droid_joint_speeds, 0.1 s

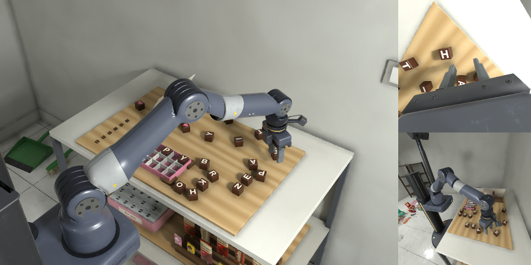R joints 24 65 41 0 69 7, 660 -268 78, 9 -5 -99, -51 -86 -1, 43. Torso joints 520. Base. Camera -393 -717 1085, 62 46 -63, 59 -81 0

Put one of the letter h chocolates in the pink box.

[-0.22, 0.43, -0.85, -0.16, 0.38, 0.77, 0.60, 0.000, 0.000, 0.000, 0.00]
